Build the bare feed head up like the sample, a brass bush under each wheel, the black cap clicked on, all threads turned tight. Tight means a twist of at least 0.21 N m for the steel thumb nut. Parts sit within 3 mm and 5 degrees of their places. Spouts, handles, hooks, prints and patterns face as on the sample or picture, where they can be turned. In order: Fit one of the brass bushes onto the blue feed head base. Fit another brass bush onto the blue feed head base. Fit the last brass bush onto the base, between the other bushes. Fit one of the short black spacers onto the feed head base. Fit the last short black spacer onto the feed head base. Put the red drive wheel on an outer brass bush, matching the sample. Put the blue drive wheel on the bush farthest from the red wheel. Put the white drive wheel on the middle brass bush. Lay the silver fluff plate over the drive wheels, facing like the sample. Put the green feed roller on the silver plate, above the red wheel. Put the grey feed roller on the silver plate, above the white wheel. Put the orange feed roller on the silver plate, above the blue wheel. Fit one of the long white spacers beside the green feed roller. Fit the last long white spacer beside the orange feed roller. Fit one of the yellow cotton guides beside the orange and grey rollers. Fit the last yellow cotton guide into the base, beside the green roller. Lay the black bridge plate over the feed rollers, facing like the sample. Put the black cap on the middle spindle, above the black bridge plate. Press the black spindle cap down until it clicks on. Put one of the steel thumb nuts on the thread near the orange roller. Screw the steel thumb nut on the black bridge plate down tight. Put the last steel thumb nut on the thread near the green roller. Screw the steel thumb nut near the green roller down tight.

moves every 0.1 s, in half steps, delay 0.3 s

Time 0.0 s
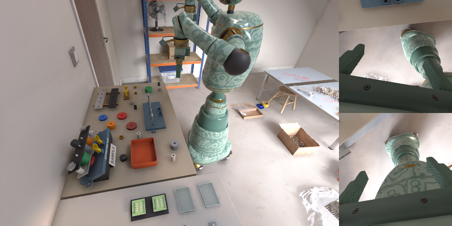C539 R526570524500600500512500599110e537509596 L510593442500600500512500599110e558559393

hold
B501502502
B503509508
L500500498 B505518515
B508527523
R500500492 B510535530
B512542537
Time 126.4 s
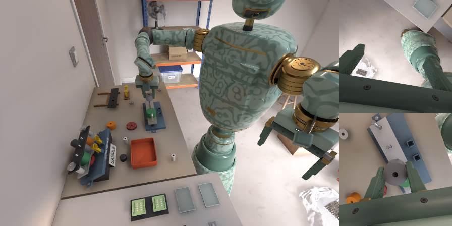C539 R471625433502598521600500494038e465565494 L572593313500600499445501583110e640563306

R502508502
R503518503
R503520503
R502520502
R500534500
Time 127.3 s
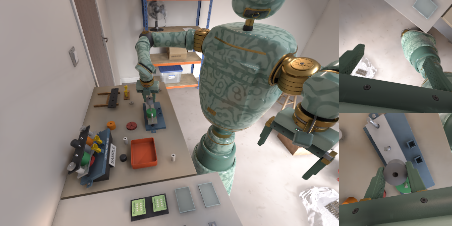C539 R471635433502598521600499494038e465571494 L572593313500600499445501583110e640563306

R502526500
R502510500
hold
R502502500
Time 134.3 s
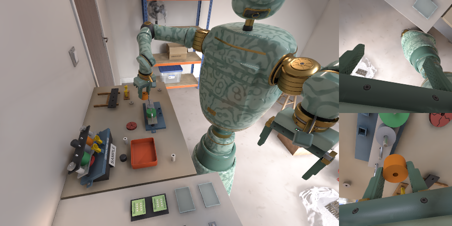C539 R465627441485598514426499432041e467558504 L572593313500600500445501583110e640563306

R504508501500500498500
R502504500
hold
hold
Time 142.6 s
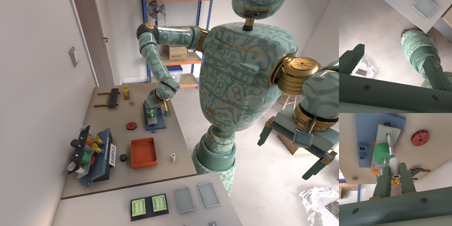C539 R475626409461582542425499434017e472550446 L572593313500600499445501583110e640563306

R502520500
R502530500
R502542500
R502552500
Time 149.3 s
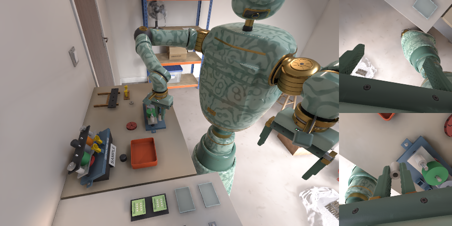C539 R486631405500600499412500547017e464556472 L572593313500600500445501583110e640563306

R465470595502538500500
R467470595502538500500
R467472595502536498500
R465474595502534498500
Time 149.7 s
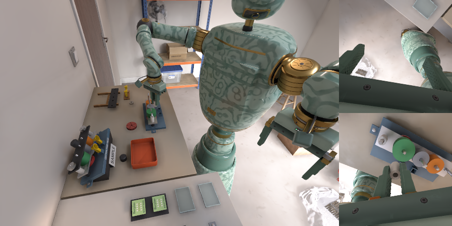C539 R478625425499600498427501569017e466552495 L572593313500600500445501583110e640563306

R466480593502534498500
R470500584502528500500
R474520572502520500500
R484534548502510500500
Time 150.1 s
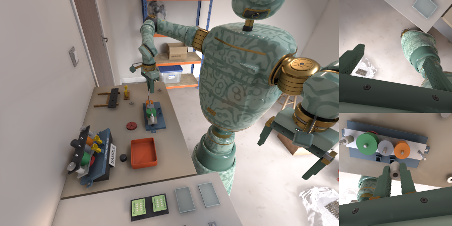C539 R471620445500600499447501585017e474553517 L572593313500600500445501583110e640563306

R491538525
R496528507
R500514502
hold
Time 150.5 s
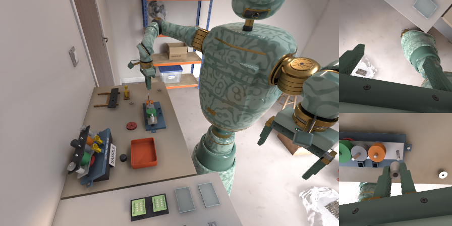C539 R467626456500600499455501589017e479558526 L572593313500600499445501583110e640563306

R502502500
R500502500
hold
hold
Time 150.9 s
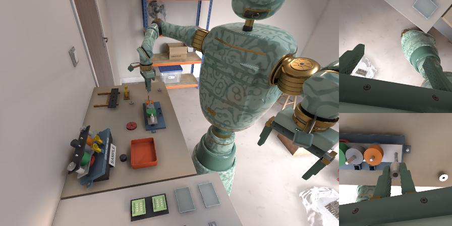C539 R467628456500600499455500589017e479559526 L572593313500600499445501583110e640563306

hold
R500506502
R497512503
R498516502
R500518502
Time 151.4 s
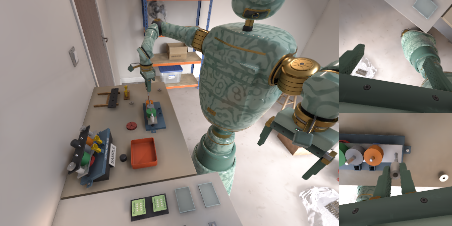C539 R466629456500600499455500589017e479559526 L572593313500600499445501583110e640563306

R502530500
R502544500e492506488
R500550500
R502558502
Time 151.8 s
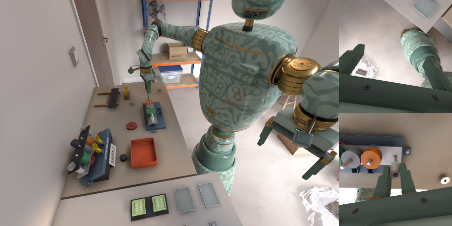C539 R466633456500600500455500589017e479560526 L572593313500600499445501583110e640563306

R498500500500500500500
hold
hold
hold
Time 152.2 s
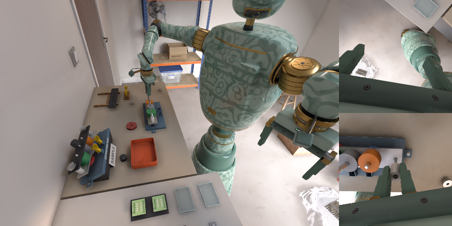C539 R466635456499600500455500589017e478560525 L572594313501600500445501584110e640563306

hold
R500488500
R500476500
R500470500
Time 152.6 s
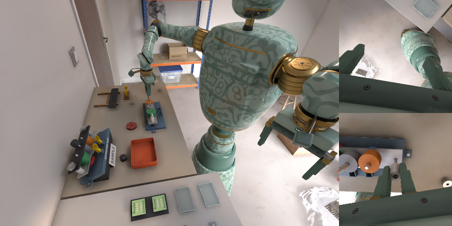C539 R466635456499600500455500589017e478560525 L572593313500600499445501583110e640563306

R500472500
R500484500
hold
hold
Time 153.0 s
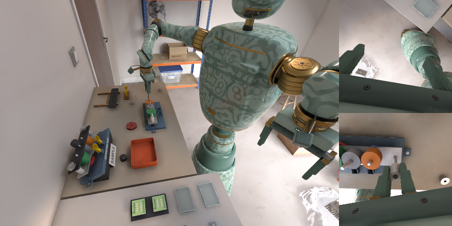C539 R466630456499600500455500589017e479559526 L572593313500600499445501583110e640563306

R502504500
R504508501
R502510500
R500510502
hold
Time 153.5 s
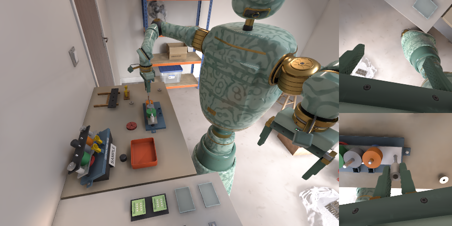C539 R466630456499600500455500589017e479559526 L572593313500600499445501583110e640563306

R502502500
hold
hold
R500520500
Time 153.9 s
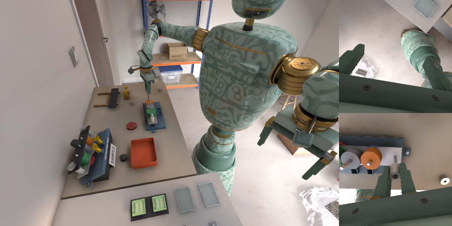C539 R466632456499600500455500589017e479560526 L572593313500600499445501583110e640563306

R500540502
R502550502
R502552500
R502540500
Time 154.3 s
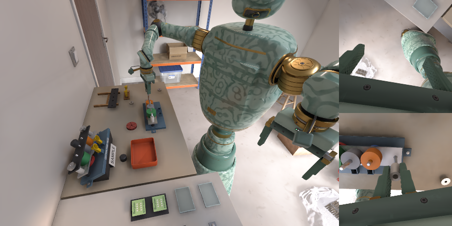C539 R466635456499600500455500589017e478561525 L572593313500600499445501583110e640563306

R502524500
R502510500
hold
hold
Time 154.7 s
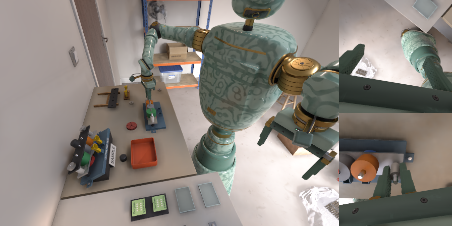C539 R466644456499600500455500589017e477563523 L572593313500600499445501583110e640563306

R502500500500500500510
R502500500500500500509
R500496500
R500474500 L500498500
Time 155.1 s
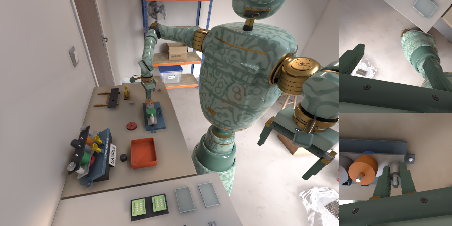C539 R466645456499600500455500589022e477563523 L572593313500600499445501583110e640563306

R500450502500498500500
R498434502500492500500
R492432507500484498504
R478450518500474498500
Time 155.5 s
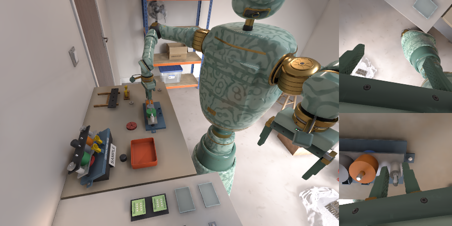C539 R466642456499600500455500589026e478562525 L572593313500600499445501583110e640563306

R462474533500466500503
R454494541500462500500
R452506543500460500503
R452512543502460500500
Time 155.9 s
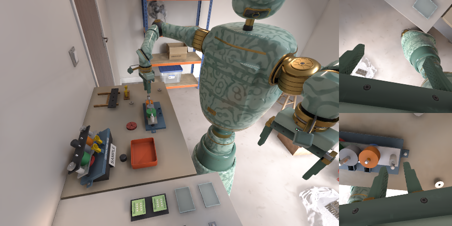C539 R463630459500600499442500582032e481561529 L572593313500600500445501583110e640563306

R452512541502462500503
R452510543500462500500
R452510543500460500500
R452510543500460500500
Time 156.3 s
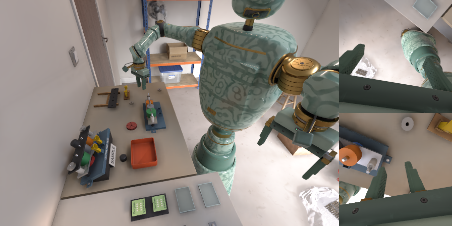C539 R452631468500600499421500562038e484562532 L572593313500600500445501583110e640563306

R452510543500460500504
R452510543502462500500e495496497
R452510543502462500500
R452510541500460500500
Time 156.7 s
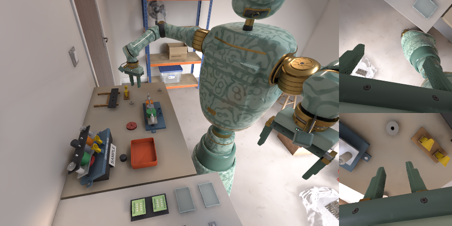C539 R442633477500600499407501536043e485564534 L572593313500600499445501583110e640563306

R454510541500460500500
R452510541500460502500
R454508541500462502500
R464508533502470500500
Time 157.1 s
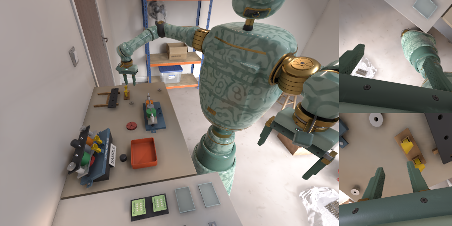C539 R432635486501600499400501508042e484563532 L572593313500600500445501584110e640563306

R475504523502480500500
R487502512
R497500503500496502500
hold
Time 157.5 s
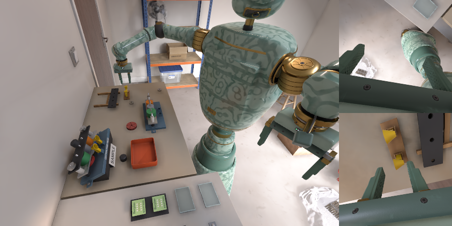C539 R423637493501600500401501484042e482564530 L572593313500600499445501583110e640563306

R500498500500500500500
hold
hold
R502516498500500502491
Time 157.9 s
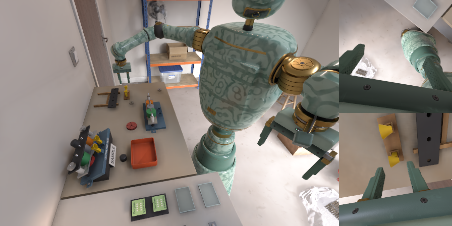C539 R422638494500600500402500480042e482564530 L572593313500600499445501583110e640563306

R505532497500498502488
R505540497
R502538498
R502530500
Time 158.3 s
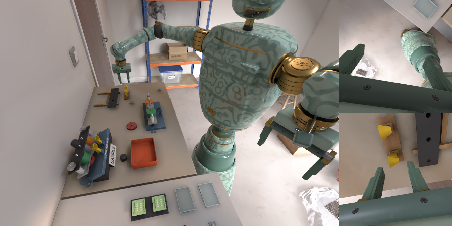C539 R422640494500600500402500480030e482565529 L572593313500600499445501583110e640563306

R502518500
R500508500
hold
hold
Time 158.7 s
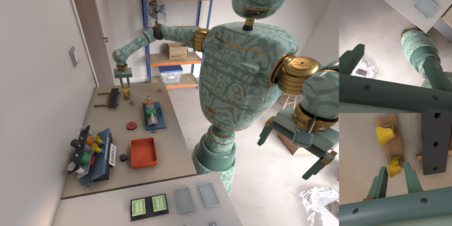C539 R422647494500600500402500480030e481566528 L572593313500600499445501583110e640563306

R502498500500500500479
hold
hold
hold
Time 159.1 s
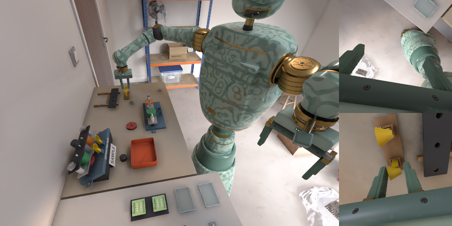C539 R422648493500600500402500480030e481566528 L572593313500600499445501583110e640563306

R500496500
R500480500
R503460497
R520446482
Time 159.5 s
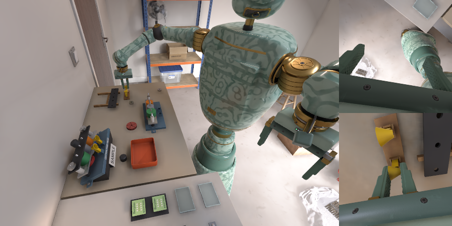C539 R422648493500600500402500480019e481566528 L572593313500600499445501583110e640563306

R542440464
R561446446
R573458434
R579466429498500498500
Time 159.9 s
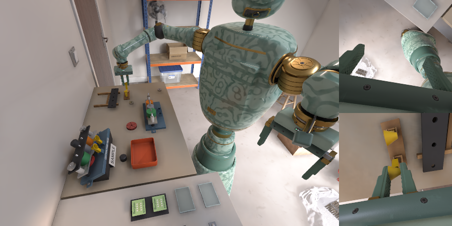C539 R426637490499600500402499480019e484564532 L572593313501600499445501583110e640563306

R581468429e500488502
R583470430e493486496
R583470428e488486487
R581470427e479486481
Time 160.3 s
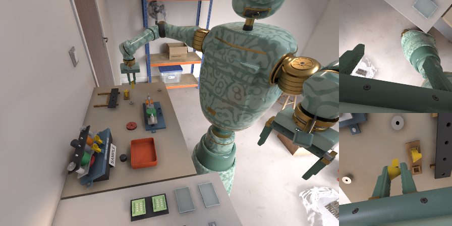C539 R443629476499600500402499480019e486563534 L572593313501600500445501584110e640562306

R581468427e475480472
R583470430
R581470429498500500500
R580482431
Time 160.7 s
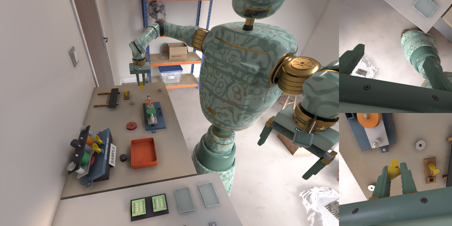C539 R460623461499600500402499480019e482559530 L572593313501600499445501583110e640563306

R575498434
R563526446
R545552461
R527568479e480520461
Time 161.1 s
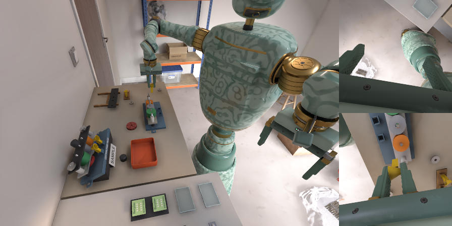C539 R477619446499600500402499480019e475554519 L572593313501600499445501583110e640562306

R514572493
R507564497
R502552500
R502532500
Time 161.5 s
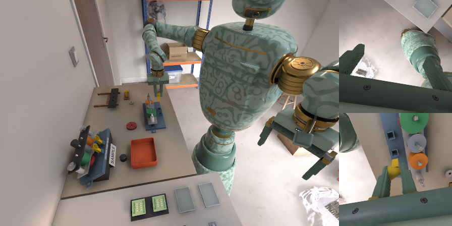C539 R483632441500600500402500480019e470558510 L572593313500600499445501583110e640563306

R502514500
R500506500
hold
hold
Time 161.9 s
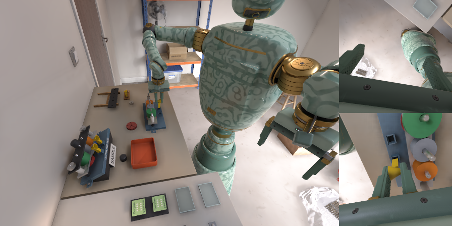C539 R483640441500600499402500480019e469562509 L572593313500600499445501583110e640563306

hold
R502508502502500500500
R501516504
R499520504
R500518502
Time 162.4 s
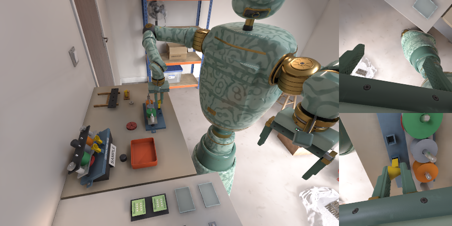C539 R483641441500600500402500480019e469563508 L572593313500600499445501583110e640563306

R502516500
R502518500
R502520500
R502520502
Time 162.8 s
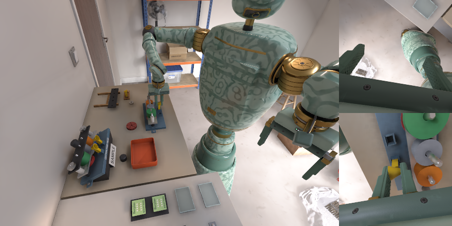C539 R483645441499600500402499480019e469564508 L572593313500600499445501583110e640563306

hold
R502516502
hold
hold
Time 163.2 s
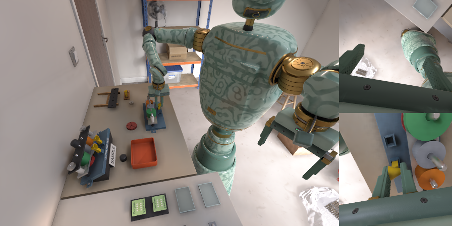C539 R483646441499600500402499480019e468565507 L573593313500600500445501583110e640563306

R502508502
R502502502500500500515
hold
R500500500
hold
R500494500
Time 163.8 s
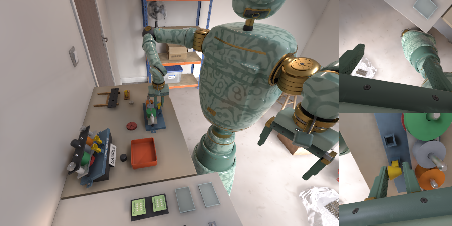C539 R483647441499600500402499480034e468566507 L572593313501600499445501583110e640563306

R500478500
R498454502
R492430507500500498503
R481418512
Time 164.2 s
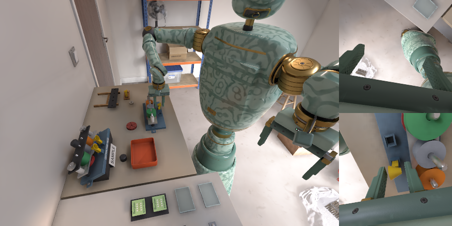C539 R483645441499600500402499480034e469565508 L572593313500600499445501583110e640563306

R457430528
R435454543
R423484555
R418506558502500500504
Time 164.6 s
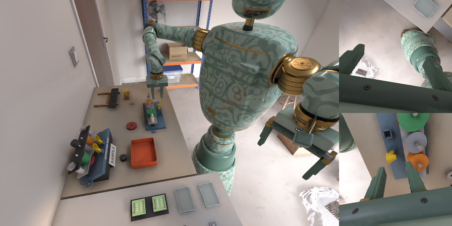C539 R478629444500600500402500480037e472558515 L572593313500600500445501583110e640563306

R418516558
R418520556
R418522556
R416522558
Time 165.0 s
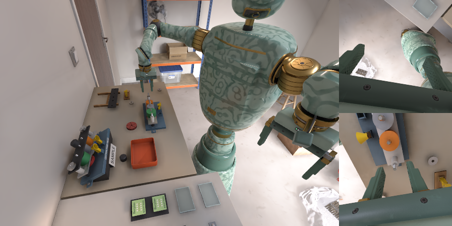C539 R461628456500600500402500480041e478560525 L572593313500600500445501583110e640563306

R416520558e503500505
R418520558
R418518556
R423520553502498500500
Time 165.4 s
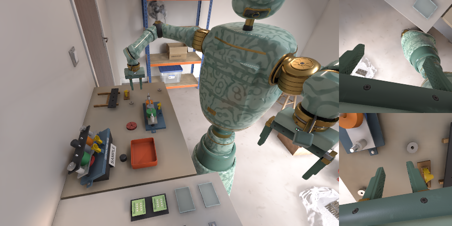C539 R443633468501600500402501480041e480562528 L572593313500600499445501583110e640563306

R438516542
R457510530
R478504516
hold
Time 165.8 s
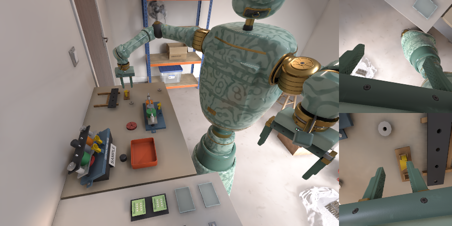C539 R427637478501600500402501479041e479563526 L572593313500600499445501584110e640563306

hold
hold
R503516495500502502493
R504532491498502502489
